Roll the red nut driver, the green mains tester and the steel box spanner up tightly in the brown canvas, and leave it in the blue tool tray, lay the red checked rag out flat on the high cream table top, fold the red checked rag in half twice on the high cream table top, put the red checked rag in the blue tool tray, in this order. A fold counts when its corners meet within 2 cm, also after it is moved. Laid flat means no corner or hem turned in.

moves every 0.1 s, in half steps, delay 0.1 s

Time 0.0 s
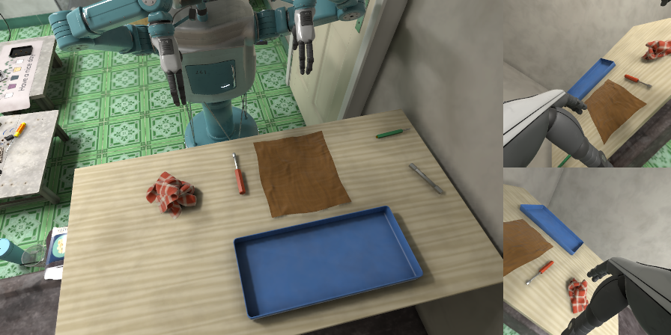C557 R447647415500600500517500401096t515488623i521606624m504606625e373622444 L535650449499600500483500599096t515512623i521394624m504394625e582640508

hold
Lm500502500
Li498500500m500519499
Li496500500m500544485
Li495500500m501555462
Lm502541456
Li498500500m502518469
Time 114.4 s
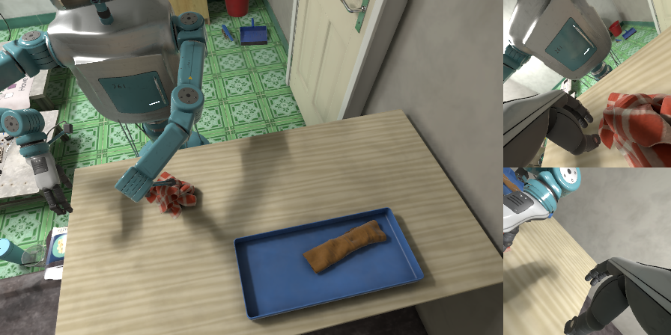C557 R368686348506599484534483407078t515500624i521593625m504593625e285645398 L413707365491600497546502411023t515471624i521433625m504432625e450657407

L501534503498512504500e488506501
L502534501t500502500e490506502
L500522500
L498508499
hold
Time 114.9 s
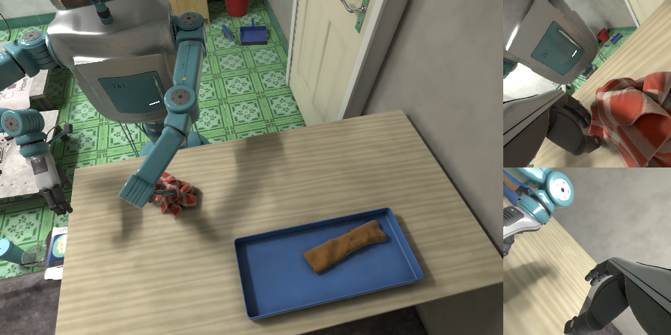C557 R368686348506599484534483407078t515500624i521593625m504593625e285645398 L414715365488599497537501407027t515474624i521433626m504432626e447658407

L500500500
hold
hold
L500502500
L500504500
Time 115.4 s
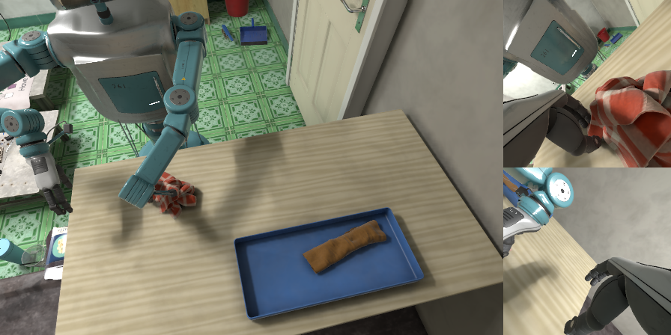C557 R368686348506599484534483407078t515500624i521593625m504593625e285645398 L413715365488599497537501407027t515474624i521433626m504432626e447658407

L500506500
L500506500
Lt500495500i500506500m500506500
hold
L499508497498500499500t500495500i500506500m500506499
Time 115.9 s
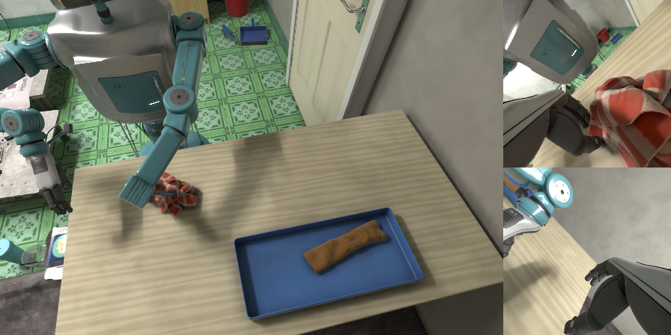C557 R368686348506599484534483407078t515500624i521593625m504593625e285645398 L413715365488599497537502407025t515473624i521434626m504434626e446658407

Lt500495500i500507500m500506500
L501506498t500496500i500504500m500506500
Lt500496500i500500499m500505500
Lt500495500m500506499
Lt500495500m500506500
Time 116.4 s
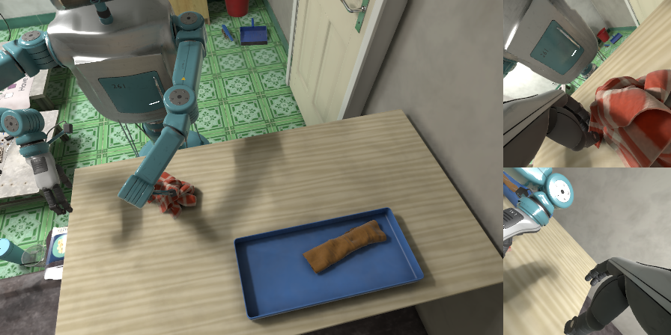C557 R368686348506599484534483407078t515500624i521593625m504593625e285645398 L413715365488599497537501407009t516466624i521441626m504443626e447658407

Lt500495500m500505500
Lt500494500i500498501m500505500
Lt500493499m500505499
Lt500492499m500505499
Lt500491499
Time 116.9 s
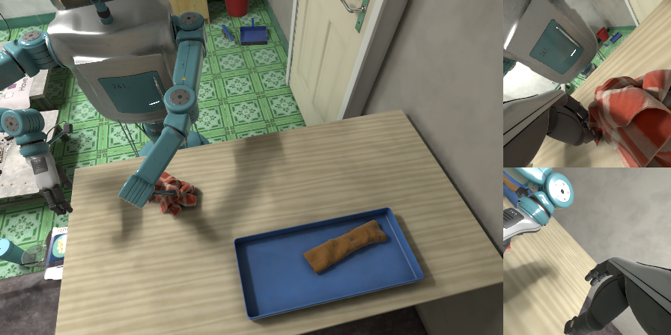C557 R368686348506599484534483407078t515500624i521593625m504593625e285645398 L413715365488599496537501407003t516462626i521439625m504449626e447658407

Lt500494499i501500500m500503499
Lt500491497i500504499m501505498
Lt500488495i500507498m501507496
Lt500485494i500507498m501508496
hold
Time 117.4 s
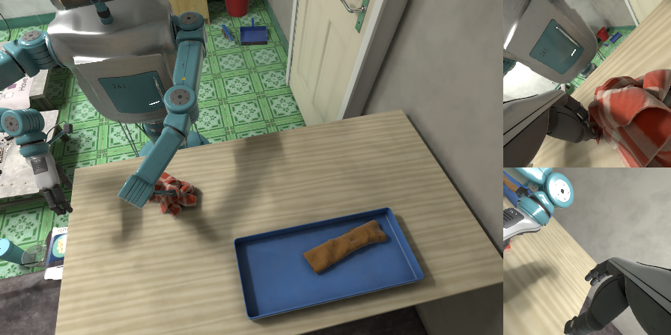C557 R368686348506599484534483407078t515500624i521593625m504593625e285645398 L413715365488599496537500407001t516461626i521441625m504449627e447658407

L502496501t500485495
L500482500
L500472500
L497468501t500487496m500507497
L499466502t499491497i500501500m500506497
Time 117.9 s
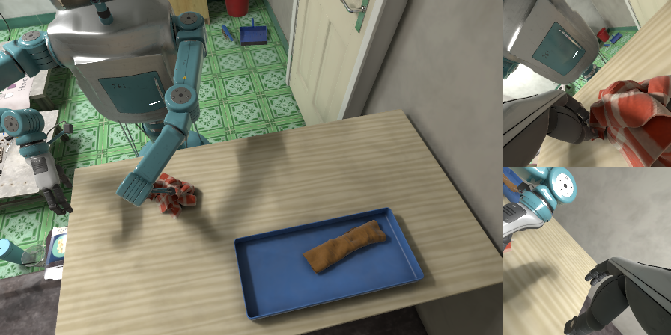C557 R368686348506599484534483407078t515500624i521593625m504593625e285645398 L413711365488599496537501407000t516460625i521443624m504449627e448657407

L500464500
L500472500i500501500
L500486500m501505498
hold
hold
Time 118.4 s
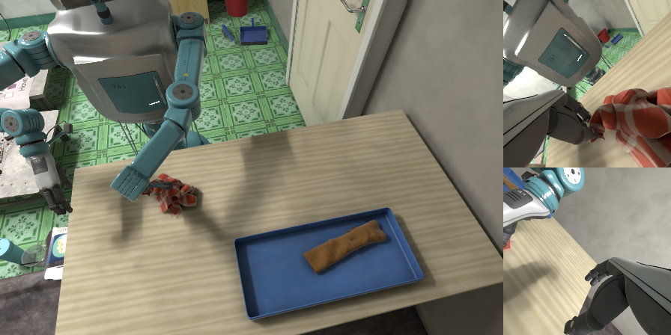C557 R368686348506599484534483407078t515500624i521593625m504593625e285645398 L413705365488599496537501407000t516461625i521442625m504450627e449654407

hold
L504486497502488501500t499490497m500506497
L507472495504474500500i500503499e529484501
L512464495506464501500e542480502
L512464495506462501500
L512462495505462503500
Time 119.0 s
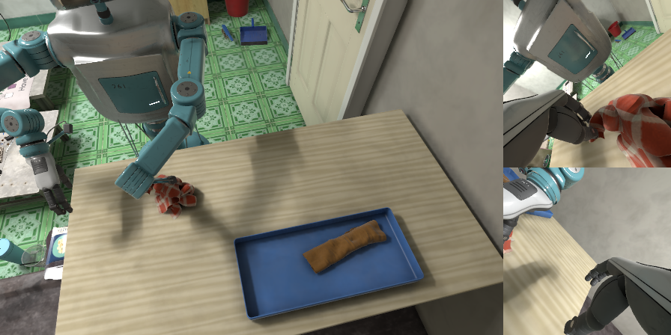C557 R368686348506599484534483407078t515500624i521593625m504593625e285645398 L414700364489599497551503414000t516460625i521442625m503450627e454651407

L510462494505464503500
L510462494506464501500
L510462494506462501500
L512462495508462502500
L512462495508464502500
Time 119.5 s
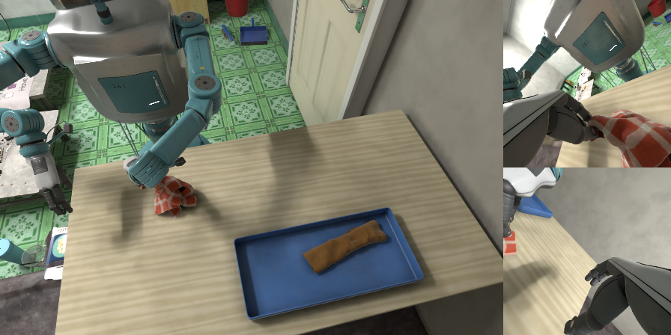C557 R368686348506599484534483407078t515500624i521593625m504593625e285645398 L417690363488599498576508436000t516461625i521442625m503450627e466648409

L512462495506464501500
L510462494504464502500
L513462493505462503500
L513462493506462501500
L511462492506464501500
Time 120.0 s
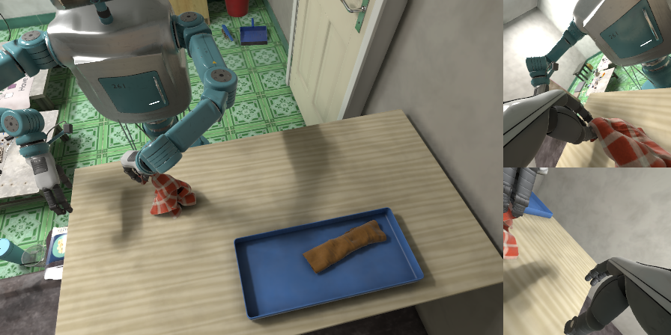C557 R368686348506599484534483407078t515500624i521593625m504593625e285645398 L420680361487599500593512465000t516461625i521442625m503450627e477646412

L512462490505464503500
L515460490505462503500e534476520
L516456490503462504500
L516450490500464504500
L517448489497464505500
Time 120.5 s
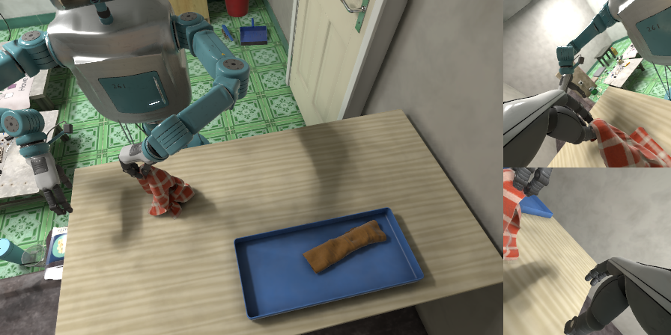C557 R368686348506599484534483407078t515500624i521593625m504593625e285645398 L423669359485599500599515499000t516461625i521442625m503450627e485640417

L520446488495464504500
L521446486495462504500
L521446486495462504500
L519446485495464504500
L519444485497464505500e516460522
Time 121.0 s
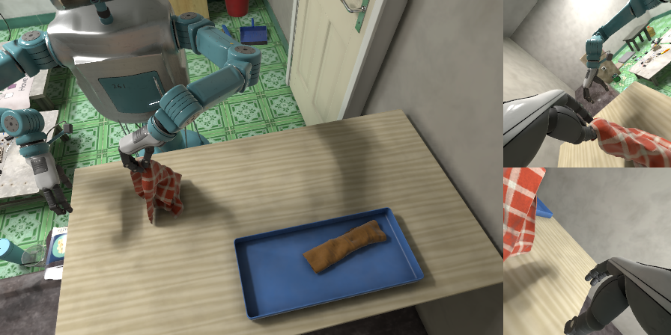C557 R368686348506599484534483407078t515500624i521593625m504593625e285645398 L428655355483598491593519531000t516461625i521442625m503450627e493634423

L519444485497464505500e516460526
L522444484495462504500e513466523
L521446486495462504500e511468522
L521446486495462504500
L520444483495464504500
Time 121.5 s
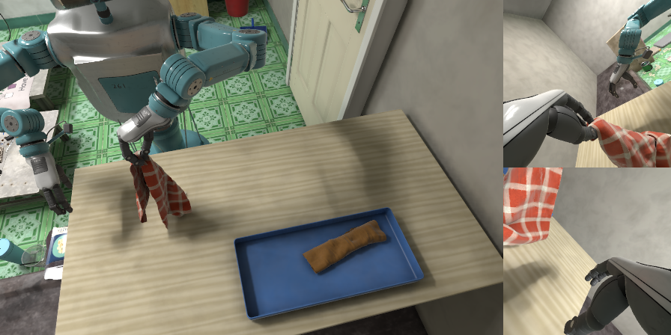C557 R368686348506599484534483407078t515500624i521593625m504593625e285645398 L434641351483597482577524559000t516461625i521442625m503450627e497625429

L519444485495464504500
L519444485497462505500
L519446485497462505500
L520444483495462504500
L520444483495462504500e482454513
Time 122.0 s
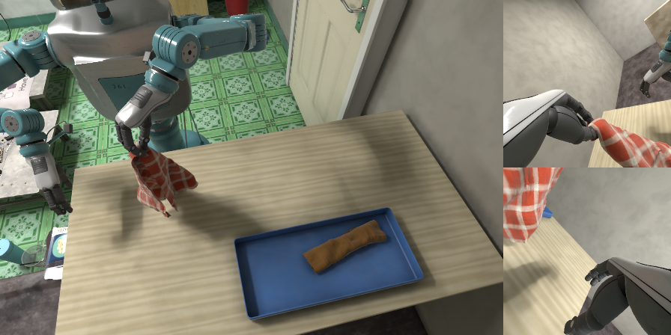C557 R368686348506599484534483407078t515500624i521593625m504593625e285645398 L439626347486596474553529580000t516461625i521442625m503450627e496616432

L519444485495464504500
L518446487495464504500
L516452486496466503500
L510470489497478501500
L504488497
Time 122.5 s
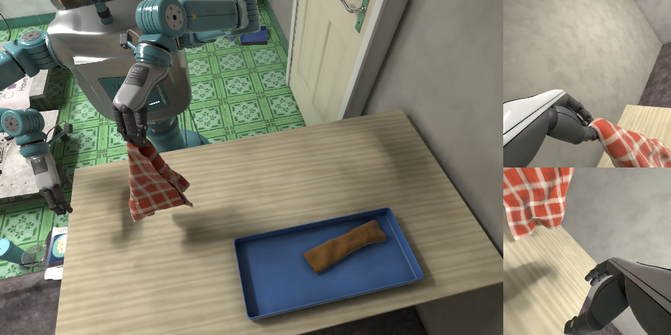C557 R368686348506599484534483407078t515500624i521593625m504593625e285645398 L444612343492594467523534591000t516461625i521442625m503450627e490606435

hold
hold
hold
hold
hold
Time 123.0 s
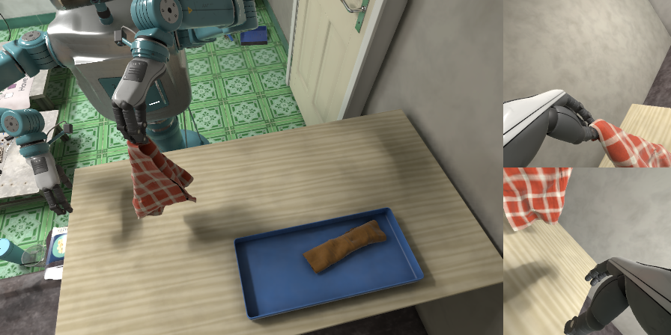C557 R368686348506599484534483407078t515500624i521593625m504593625e285645398 L445611342493594466520534592000t516461625i521442625m503450627e490605435

hold
hold
hold
hold
hold
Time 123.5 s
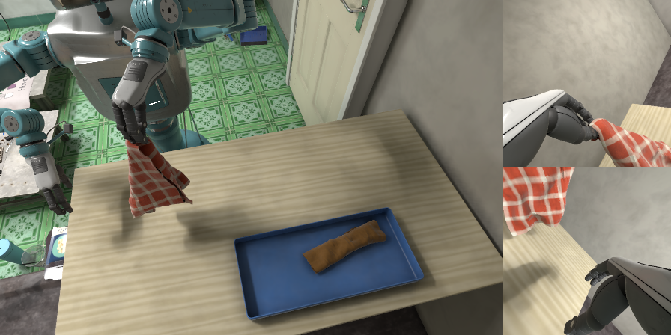C557 R368686348506599484534483407078t515500624i521593625m504593625e285645398 L445611342493594466520534592000t516461625i521442625m503450627e490605435

hold
hold
hold
hold
hold
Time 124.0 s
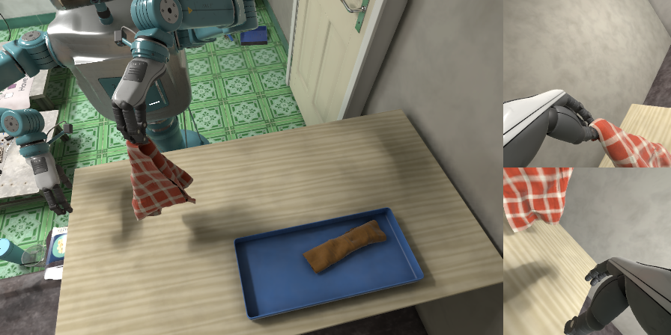C557 R368686348506599484534483407078t515500624i521593625m504593625e285645398 L445611342493594466520534592000t516461625i521442625m503450627e490605435

hold
hold
hold
hold
hold
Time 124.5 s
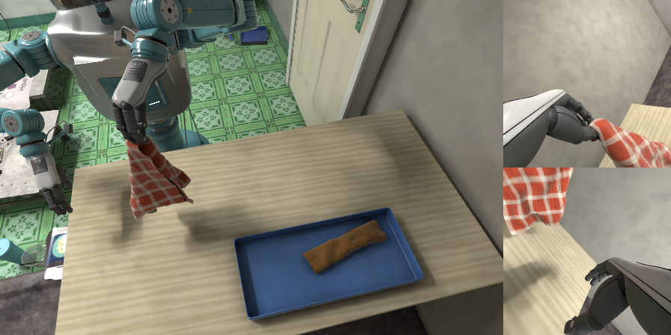C557 R368686348506599484534483407078t515500624i521593625m504593625e285645398 L445611342493594466520534592000t516461625i521442625m503450627e490605435

hold
hold
hold
hold
hold
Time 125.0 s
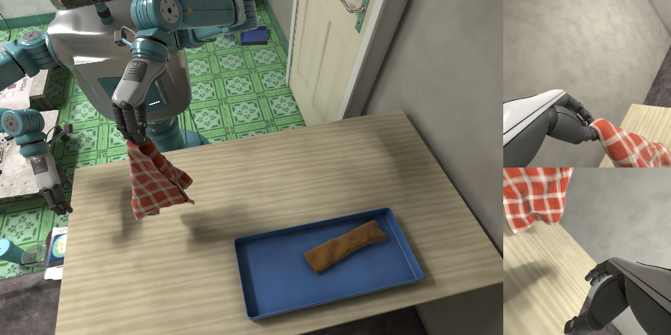C557 R368686348506599484534483407078t515500624i521593625m504593625e285645398 L445611342493594466520534592000t516461625i521442625m503450627e490605435

hold
hold
hold
hold
hold
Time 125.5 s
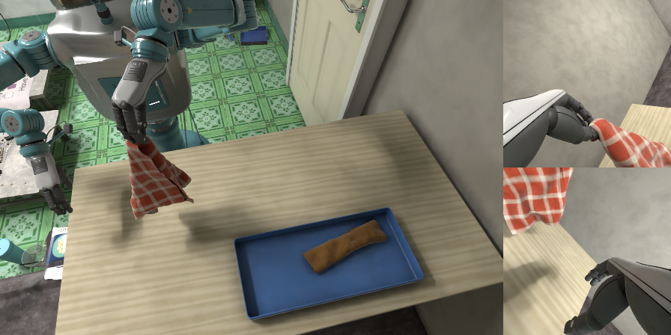C557 R368686348506599484534483407078t515500624i521593625m504593625e285645398 L445611342493594466520534592000t516461625i521442625m503450627e490605435

hold
hold
hold
hold
hold
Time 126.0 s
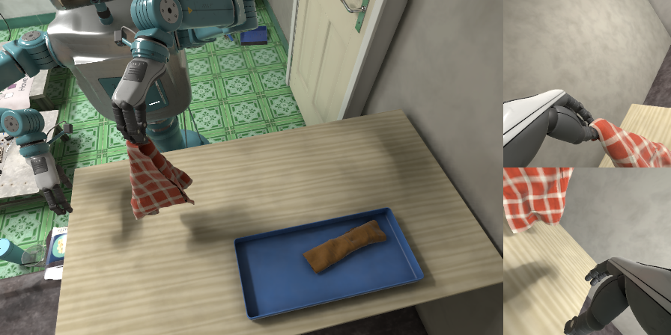C557 R368686348506599484534483407078t515500624i521593625m504593625e285645398 L445611342493594466520534592000t516461625i521442625m503450627e490605435

hold
hold
hold
hold
hold
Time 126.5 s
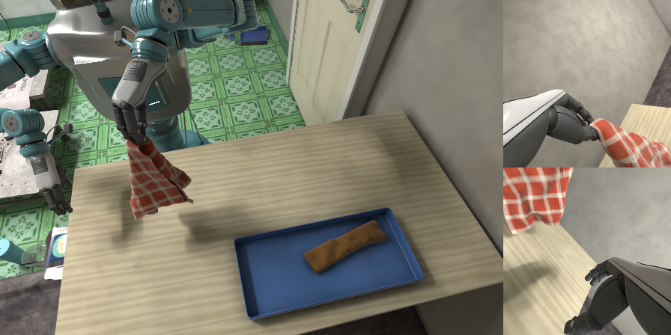C557 R368686348506599484534483407078t515500624i521593625m504593625e285645398 L445611342493594466520534592000t516461625i521442625m503450627e490605435

hold
hold
hold
hold
hold
hold
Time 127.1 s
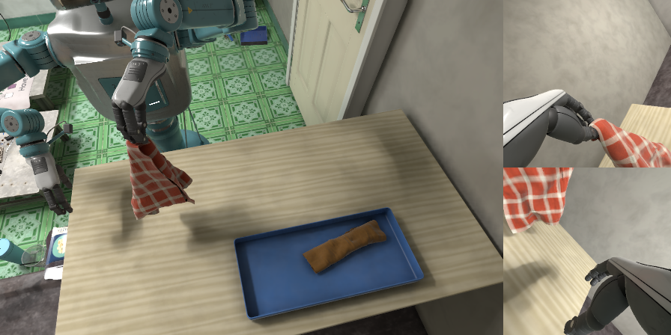C557 R368686348506599484534483407078t515500624i521593625m504593625e285645398 L445611342493594466520534592000t516461625i521442625m503450627e490605435

hold
R510494498505496494500t500505500i500495500m500495500 L500500509499514497500
R520490497510492489500t500510500i500490500m500489500 L499500520497528492500
R526486498512490486500t500512500i500488500m500488500 L499500524497536489500
R526484498512490486500t500501500i500499500m500499500 L498500526495538488500
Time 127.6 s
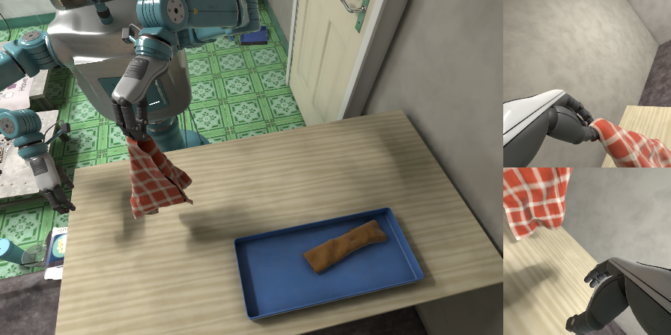C557 R370684348511599489537486408064t515507625i521586625m504586625e286645398 L444611345492594466533535588000t516461625i521442625m503450627e492607435

R526486498514490487500t500505500i500497500m500499500 L498500526495538488500
R527486496514490487500t500501500m500497500 L499502527497538489500
R527486496513490484500t500504500i500495500 L499500527497536489500
R526488498513490484500t500501500i500499500m500499500 L498500526497536489500e508510502
R526488498512490486500t500505500i500497500m500499500 L498500526495538488500e506508501
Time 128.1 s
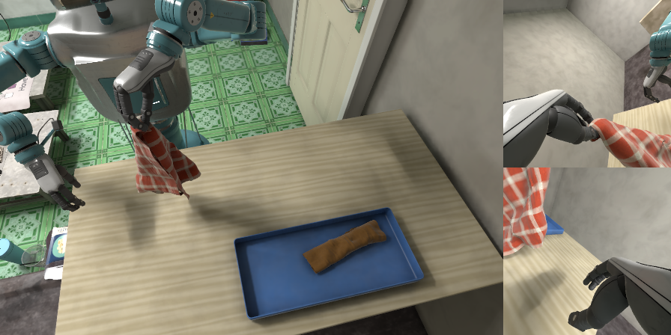C557 R378681348524597502543491410054t515512625i521581626m504581625e288645397 L444611352490593465563533570000t516461625i521442625m503450627e496612436

R526486498514488487500t500501500i500499500m500499500 L499500527495538488500
R527486496514488487500t500502500i500498500m500498500 L499500527497538489500
R527488496513490484500i500500499m500499500 L498500526497536489500
R527488496513490484500i500500499 L498500526497536489500
R526488498514490487500i500501500 L498500526495536488500
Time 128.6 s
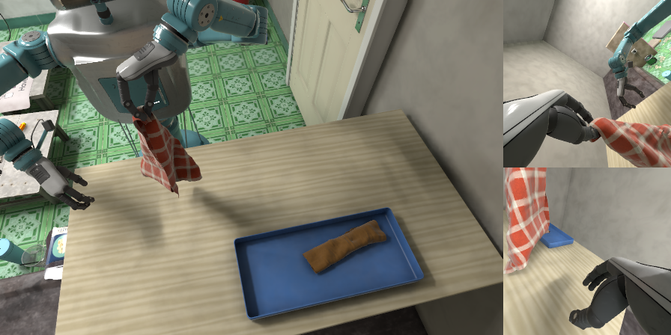C557 R385677348535592516551496414050t515514625i521579625m504580625e291646394 L443611359488593464586528544000t516461625i521442625m503450627e497614435

R526486498514490487500 L498500526495538488500
R526488498512490486500 L498500526498538487500
R527488496512490486500 L498500526498536487500
R527488496512490486500 L498500526495536488500
R528488499515490485500 L499500527495538488500e488494493
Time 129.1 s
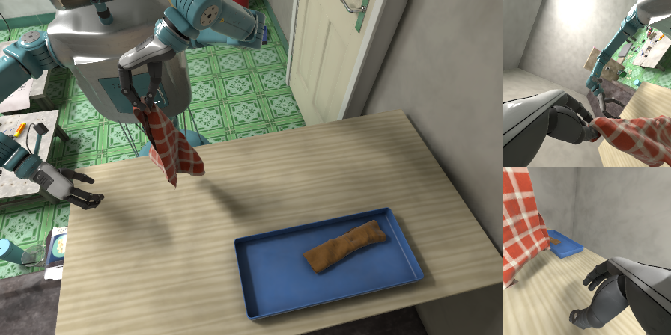C557 R393673348544585530559499419050t515514625i521580625m504580625e296648391 L443611365486593465597519512000t516461625i521442625m503450627e494615432

R526490498515490485500 L500500525497538489500e485490494
R527488496512490486500 L498500526497536489500
R527490496512490486500 L498500526497536489500
R529488497514490487500 L498500526496536486500
R528490499514490487500 L498500526495536488500
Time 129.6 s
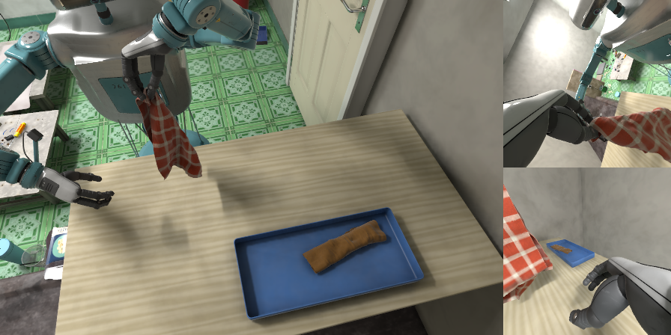C557 R400670347551574544566500425050t515514625i521580625m504580625e304652389 L442611372484592466597509478000t516461625i521442625m503450627e491614430

R526488498512490486500 L498500526495536488500
R524490497512490486500 L500500522497532489500
R517494498 L500498513499522493500
hold
L499500502
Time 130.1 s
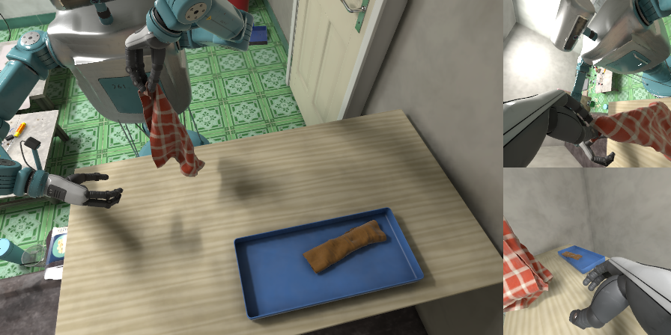C557 R406667347554564555571500430050t515515625i521580625m504580625e312655386 L442611377482593467589500453000t516460625i521442625m503450627e487612427

hold
hold
hold
hold
hold
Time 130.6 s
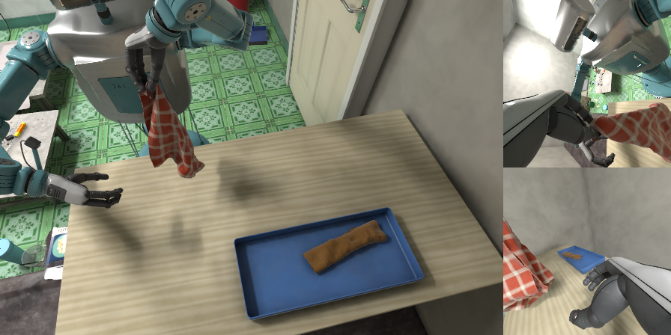C557 R406667347554564554571500430050t515515625i521580625m504580625e312655386 L442611378483593467589500454000t516460625i521442625m503450627e486612427

hold
hold
hold
hold
hold
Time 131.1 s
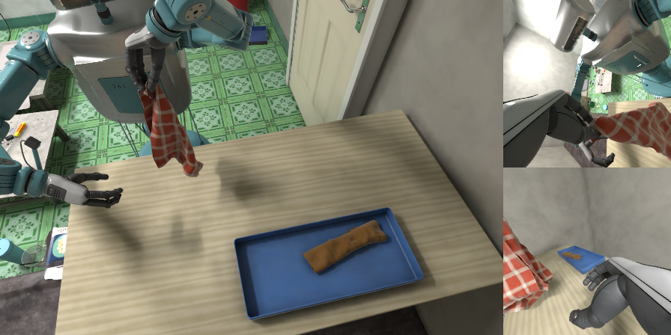C557 R406667347554565554571500430050t515515625i521580625m504580625e312655386 L442611377483593467589500454000t516460625i521442625m503450627e486612427

hold
hold
hold
hold
hold
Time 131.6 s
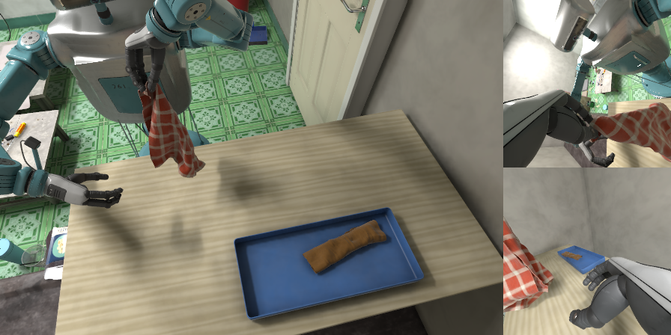C557 R406667347554565554571500430050t515515625i521580625m504580625e312655386 L442611377483593467589500454000t516460625i521442625m503450627e486612427

hold
hold
hold
hold
hold
